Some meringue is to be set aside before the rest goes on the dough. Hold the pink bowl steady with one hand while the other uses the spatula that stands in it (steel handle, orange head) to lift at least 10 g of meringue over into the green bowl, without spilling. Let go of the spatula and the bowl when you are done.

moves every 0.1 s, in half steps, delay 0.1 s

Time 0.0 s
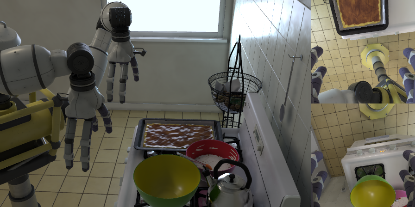C529 R439682508500600500523500597202t529383735i529616735m471616735r471384735e325619483 L461679621500600500478500403202t529617735i529383735m471383735r471617735e433633730

hold
R500496500 L500496500e511502501
R500486500e503494491 L500486500e530504503
R501474502e506484485 L500474500e543496502
R500462500e506474485 L500462500e542484501
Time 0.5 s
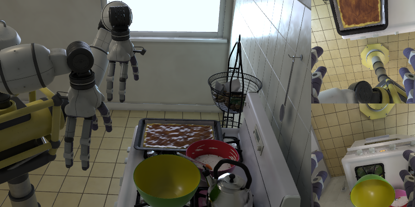C529 R439680508500600500523500597202t529383735i529616735m471616735r471384735e326618483 L461677621500600500478500403202t529617735i529383735m471383735r471617735e436633730

R498450501e505466490 L500450500e539474497
R500442500e506466492 L500444500e534468495
R502450499e506464492 L500450500e526466496
R499454498e506464492 L500454500e522464497
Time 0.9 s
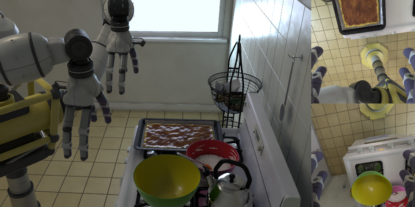C529 R439670508500600500523500597202t529383735i529616735m471616735r471384735e327612481 L461667621501600500478500403202t529617735i529383735m471383735r471617735e443628730

R500456500e504462492 L500456500e520464496
R500454500e503460495 L502456499e518462496
R500460500e503462495 L500458500e516464497
R500458500e502462493 L500458500e516464497
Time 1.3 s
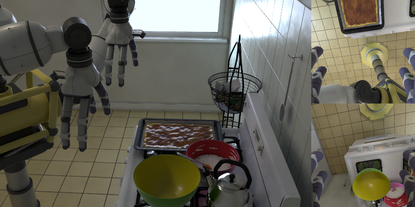C529 R439660508500600500523500597202t529383735i529616735m471616735r471384735e328604479 L461657621500600500478500403202t529617735i529383735m471383735r471617735e447621729

R500458500e504464492 L500456500e514464497
R500456500e504464492 L500456500e514464497
R500458500e504464492 L500458500e514464497
R500458500e504464492 L500460500e516466497
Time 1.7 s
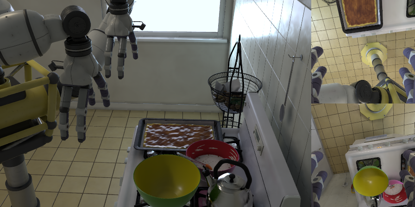C529 R439651508500600500523500597202t529383735i529616735m471616735r471384735e328596478 L461648621500600500478500403202t529617735i529383735m471383735r471617735e450613729

R500460500e504464492 L502460499e518466496
R499468498e503468489 L500468500e520472497
R499480498e504478486 L499480498e519482500
R502492499e503494491 Le515494499
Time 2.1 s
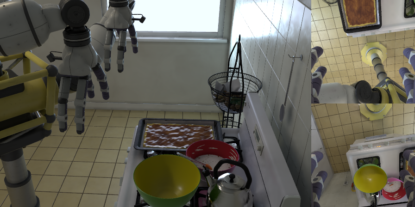C529 R439644508500600500523500597202t529383735i529616735m471616735r471384735e329589476 L461641621500600500478500403202t529617735i529383735m471383735r471617735e454607728

L500500500
hold
hold
R498498501
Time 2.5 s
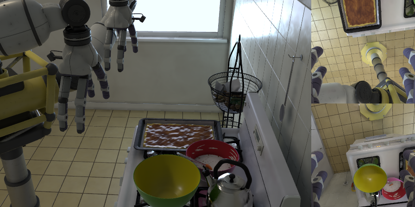C529 R439644508500600500523500597202t529383735i529616735m471616735r471384735e329588475 L461640621500600500478500403202t529617735i529383735m471383735r471617735e455606728

hold
R501500502
R502502506502496499500
R502506512504492499500
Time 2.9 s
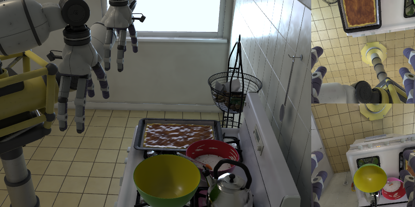C529 R439644508500600500522500597202t529383735i529616735m471616735r471384735e329588475 L461640621500600500478500403202t529617735i529383735m471383735r471617735e455606728

R503510516506490498500e499500498
R504512520508488499500
R507512527510484499500e501502497
R506514532511482496500e499500496
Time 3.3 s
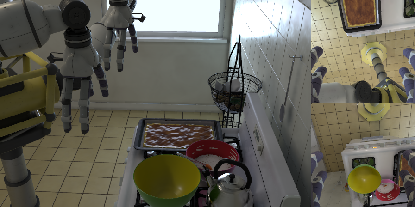C529 R440646512501600505514495599202t529383735i529616735m471616735r471384735e329589474 L461640621500600500478500403202t529617735i529383735m471383735r471617735e455606728

R506516536513480496500e496500495
R506516542515476495500e499504492
R508518548517474494500e499504492
R507518552519474494500e499504490
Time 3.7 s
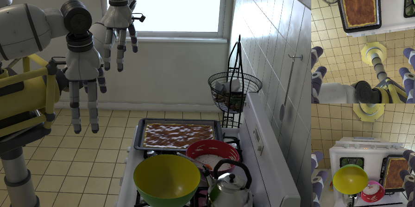C529 R441649521502599514497486599202t529383735i529616735m471616735r471384735e330589474 L461640621500600500478500403202t529617735i529383735m471383735r471617735e455606728

R506518557520472491500e498506488
R506516561521470489500e497506486
R505518566523468488500e497508486
R506514568525468485500e497506486
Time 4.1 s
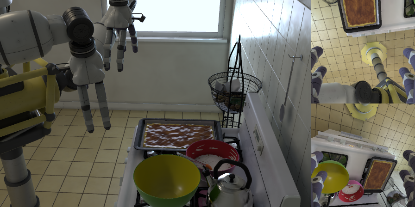C529 R443653534503596528475474593202t529383735i529616735m471616735r471384735e330590472 L461640621500600500478500403202t529617735i529383735m471383735r471617735e455606728

R504512570527468485500e497508484
R505510572528468482500e497508484
R505508572529470480500e496508482
R506504576530470477500e496510480
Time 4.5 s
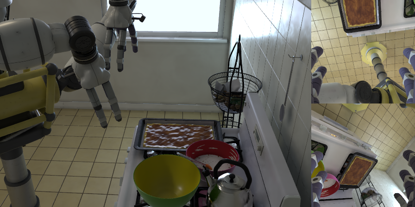C529 R444655549504589545451463578202t529383735i529616735m471616735r471384735e330591471 L461640621500600500478500403202t529617735i529383735m471383735r471617735e455606728

R506500574530472475500e496510480
R505496572530474475500e496510480
R507496571531476473500e496510480
R510492566530478471500e493510479
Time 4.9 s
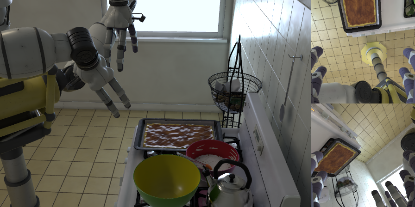C529 R445655566507577563429459557202t529383735i529616735m471616735r471384735e330593468 L461640621500600500478500403202t529617735i529383735m471383735r471617735e455606728

R512490561530482469500e492512477
R513488557529484467500e492512477
R515488552528488465500e492512477
R520488546527492466500e492512477
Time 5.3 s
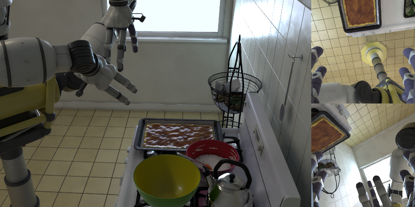C529 R448652579512561578414468539202t529383735i529616735m471616735r471384735e330596465 L461640621500600500478500403202t529617735i529383735m471383735r471617735e455606728

R522490541525496466500e493512479
R524492534522500465500e493512479
R527496525518504466500e492514477
R530500515516508467500e495514479
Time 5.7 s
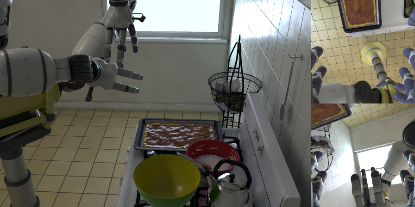C529 R453649588522544587406485531202t529383735i529616735m471616735r471384735e330598462 L461640621500600500478500403202t529617735i529383735m471383735r471617735e455606728

R532504508513510468500e496512480
R533510504509512470500e496512482
R534514499505514471500e497512484
R535520492499516473500e497512486
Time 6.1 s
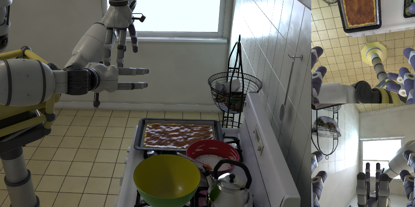C529 R461650590536531588407504537202t529383735i529617735m471616735r471384735e330600459 L461640621500600500478500403202t529617735i529383735m471383735r471617735e455606728

R540522487496518474500e498510488
R540522482492520475500e497504492
R542522480488522477500e499500496
R542524480484522478500e500498500
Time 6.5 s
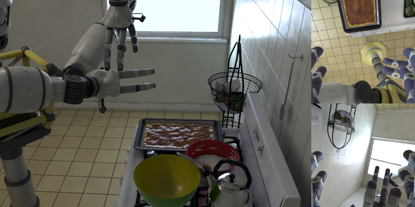C529 R470654587552526581415523547202t529383735i529617735m471616735r471383735e330603457 L461640621500600500478500403202t529617735i529383735m471383735r471617735e455606728

R541522478480522479500e500496506
R542520475475522481500e499492511
R540514474472524484500e501488515
R537510473470522485500e502482518
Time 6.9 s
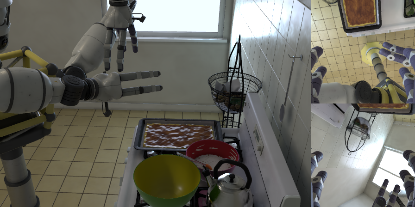C529 R479658582567529568427543553202t529383735i529617735m471616735r471383735e330603457 L461640621500600500478500403202t529617735i529383735m471383735r471617735e455606728

R533510472466522488500e503480522
R528508472467520490500e504482524
R522512472465518495500e503480527
R516512473465516495500e504484524
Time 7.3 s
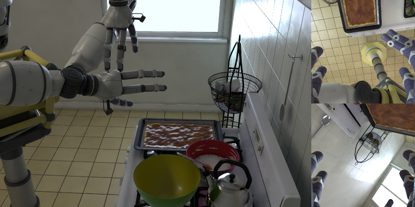C529 R486661575578536551439561551202t529383735i529617735m471617735r471383735e331600461 L461640621500600500478500403202t529617735i529383735m471383735r471617735e455606728

R510510473466514499500e504484526
R506512475466514501500e504484524
R500514475469512502500e504484524
R495514479470510504500e505486521
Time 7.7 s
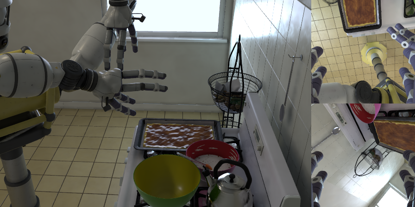C529 R488664569582545534444572540202t529383735i529617735m471616735r471383735e332597465 L461640621500600500478500403202t529617735i529383735m471383735r471617735e455606728

R491514480472508505500e504488520
R490514482475506506500e503488520
R489514485477504506500e502490518
R487512485479504505500e503492516
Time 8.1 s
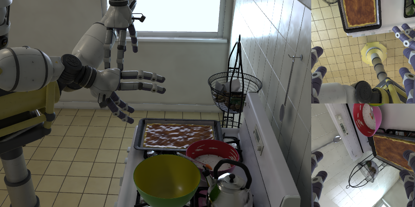C529 R486668564582553521443577528202t529383735i529617735m471617735r471384735e333595469 L461640621500600500478500403202t529617735i529383735m471383735r471617735e455606728

R487510487481504506500e503492514
R488510489484502508500e503494514
R491510491485502507500e502494512
R491508492489502504500e503496508
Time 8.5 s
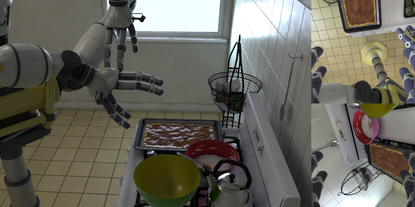C529 R484670561580559512440578519202t529383735i529617735m471617735r471384735e333594471 L461640621500600500478500403202t529617735i529383735m471383735r471617735e455606728

R494504494492502503500
R494502496
R497500499497500503500
hold
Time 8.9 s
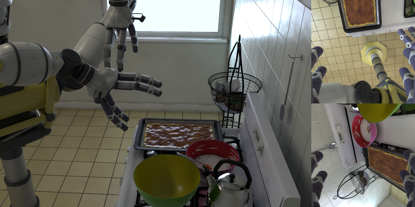C529 R482671559579560509439578515202t529383735i529617735m471617735r471384735e333593472 L461640621500600500478500403202t529617735i529383735m471383735r471617735e455606728

R501500502500500500500
hold
hold
Rt500509500i500491500m500491500r500509500 L504502501t500490500i500509500m500510500r500490500e492498503
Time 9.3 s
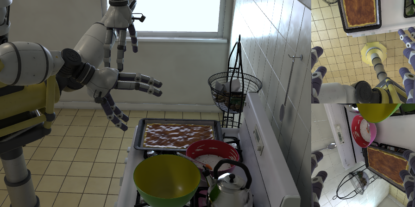C529 R482671560579561508439578515202t529383735i529617735m471617735r471383735e333593473 L461640621500600500478500403202t529617735i529383735m471383735r471617735e455606728

R500502500t500512500i500488500m500488500r500512500 L510506499500498500500t500488500i500512500m500512500r500488500e485494505
R502504499t500511500i500489500m500489500r500511500 L520510497498496501500t500489500i500511500m500511500r500489500e475490508
R504508501t500508500i500489500m500489500r500511500 L530512496496496499500t500493500i500511500m500511500r500489500e468486511
R505510503t500506500i500489500m500489500r500511500 L544518498496496499500t500495500i500511500m500511500r500489500e470490512
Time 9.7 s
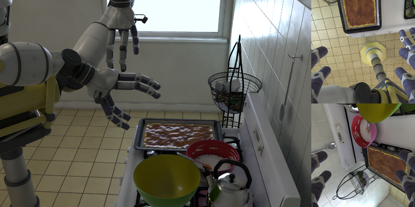C529 R482672559579561509439578515183t529396735i529604735m471604735r471396735e333593473 L464642621499600499479499402183t529604735i529396735m471396735r471604735e453605729

R505512503t500505500i500489500m500489500r500511500 L556524496495494497500t500495500i500511500m500511500r500489500e492506509
R507514502t500506500i500489500m500489500r500511500 L566528495493490498500t500494500i500511500m500511500r500489500e505514509
R511518501t500507500i500489500m500489500r500511500 L578532493492488496500t500492500i500511500m500511500r500489500e493506511
R511520503t500508500i500489500m500489500r500511500 L584536493492488496500t500492500i500511500m500511500r500489500e498506507
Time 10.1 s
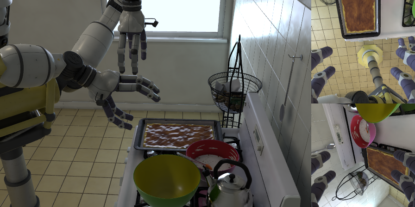C529 R484674560579561509439578515161t529404735i529590735m471590735r471410735e335594473 L476647620498600495484495401161t529596735i529410735m471410735r471590735e451605730

R509522501t500508500i500489500m500489500r500511500 L586538492492488494500t500492500i500511500m500511500r500489500e515520506
R513522500t500509500i500489500m500489500r500511500 L588538492492490494500t500492500i500511500m500511500r500489500e528532508
R513526502t500509500i500489500m500489500r500511500 L589538494492490494500t500491500i500511500m500511500r500489500e531532504
R511526503t500509500i500489500m500489500r500511500 L585538490492488494500t500490500i500511500m500512500r500488500e530532502
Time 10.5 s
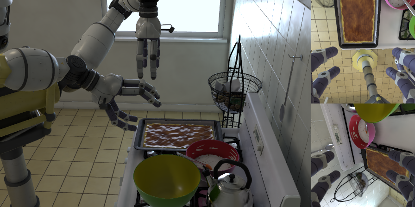C529 R486679560579561509439577515136t529415735i529576735m471576735r471424735e338596474 L494655618499599490492490401137t529586735i529423735m471424735r471576735e454608731

R513526502t500509500i500489500m500489500r500511500 L584540487492488494500t500490500i500512500m500512500r500488500e529528499
R515528499t500510500i500488500m500488500r500512500 L582544481492488496500t500490500i500512500m500512500r500488500e530526496
R516528499t500510500i500488500m500488500r500512500 L578546476492488496500t500491500i500512500m500512500r500488500e530524494
R515526499t500509500i500488500m500488500r500512500 L572548470492488494500t500491500i500512500m500512500r500488500e529522492
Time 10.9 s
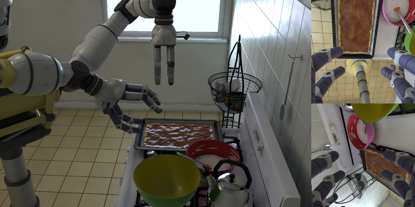C529 R489685561579561508439577515111t529427735i529563735m471563735r471437735e341599475 L511663615500599485501485401110t529573735i529437735m471438735r471562735e461614730

R513524500t500511500i500488500m500488500r500512500 L568550463492488494500t500489500i500512500m500512500r500488500e530520490
R512522498t500511500i500488500m500488500r500512500 L563552456490488495500t500489500i500512500m500512500r500488500e532518487
R514524497t500512500i500487500m500487500r500513500 L559554451490488495500t500488500i500512500m500512500r500488500e542536488
R513524496t500512500i500487500m500487500r500513500 L556554447490488495500t500488500i500513500m500513500r500487500e547542484
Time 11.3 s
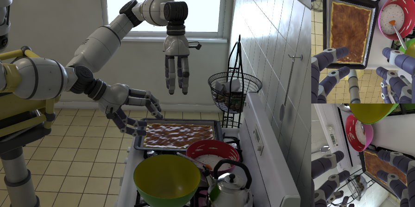C529 R492690560579561508439577515083t529440735i529549735m471549735r471451735e344602475 L525674607502598479509479403083t529560735i529452735m471452735r471548735e469618726

R513522496t500512500i500487500m500487500r500513500 L556556446491488497500t500488500i500513500m500513500r500487500
R513520496t500513500i500487500m500487500r500513500 L555558444491486497500t500487500i500513500m500513500r500487500
R513518496t500513500i500494500m500494500r500506500 L553558444488486496500t500487500i500506500m500506500r500494500
R511518496t500513500i500495500m500495500r500505500e512522492 L550556447488488496500t500487500i500505500m500505500r500495500
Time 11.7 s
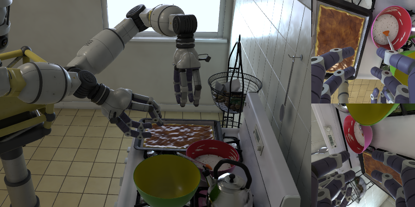C529 R495694559579561508439577515051t529456735i529533735m471533735r471467735e347605476 L536685595505597475517474405052t529544735i529467735m471468735r471532735e478623721

R509516497e514532485 L547556453489490497500t500488500
R509516495t500508497i500485495m500485495r500515495e515536480 L542554456491492497500t500492497i500515496m500514496r500486496
R507512496t500505500i500499500m500499500r500501500e513534481 L536552463492492496500t500496500i500501500m500501500r500499500
R508512497t500509497i500489496m500489496r500511496e511524488 L527548472492492496500
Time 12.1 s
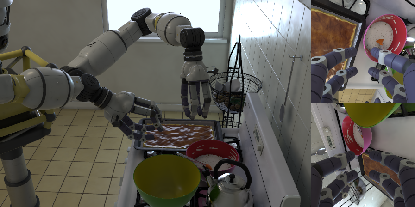C529 R497698559579561508438577515030t529469734i529524733m471524733r471476733e349611473 L546697586507595470523469408029t529530733i529476733m471476733r471524733e484626716

R508510497t500501501i500506502m500506502r500494502e507514496 L520544478
R506510500 L512538485
R504508499 L508532493497498497500m500499500r500501500
R503506497 L503524495
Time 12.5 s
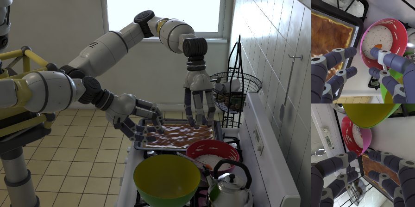C529 R498700558579561509438577515031t529471734i529527734m471527734r471473734e351614472 L550706582509594468526467409034t529530735i529471735m471471735r471529735e488629713

L500518500
R502502499m500501500r500499500 L500510500
R502502499i500501500 L500506500
hold
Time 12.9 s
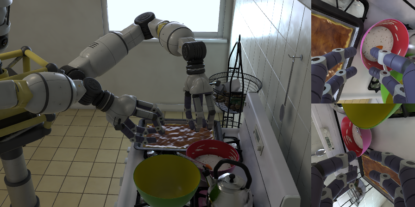C529 R499701558579561509439578515032t529471734i529528734m471529734r471471734e352615472 L550709582510594467526466410034t529530735i529471735m471471735r471529735e488632714

hold
hold
L502508499
L505516496500502500500
L511532494500506500500
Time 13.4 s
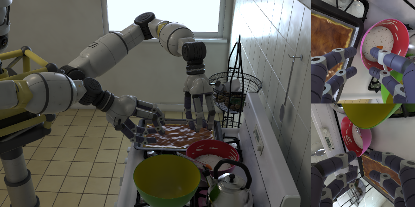C529 R499701558579561509439578515033t529471734i529529734m471529734r471471734e352615472 L550710582510594467526466410034t529530735i529471735m471471735r471529735e488632714

L515542493500508500500
L516550492500508500500
L516546490500506500500
L511542488
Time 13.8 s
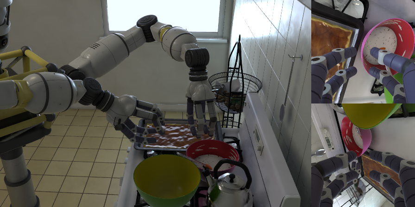C529 R499701558579561508439578515033t529471734i529529734m471529734r471471734e352615472 L552718580508594467522466408034t529530735i529471735m471471735r471529735e491636712

L504540486
L502538487
L502534487
L501526491
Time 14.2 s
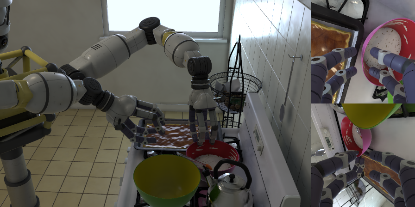C529 R499701558579561508439578515033t529471734i529529734m471529734r471471734e352615472 L554727577507594467520467408034t529530735i529471735m471471735r471529735e494637710

L502516493
L501508497
L500502500
hold
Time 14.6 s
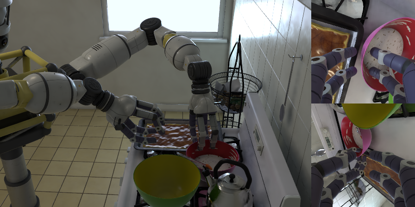C529 R499701558579561508439578515033t529471734i529529734m471529734r471471734e352615472 L554731576507594467520466408034t529530735i529471735m471471735r471529735e495638708

Lt500494500i500506500m500505500r500495500
L500500500500502500500
Lt500494500m500505500r500495500
Lt500494500i500506500m500505500r500495500
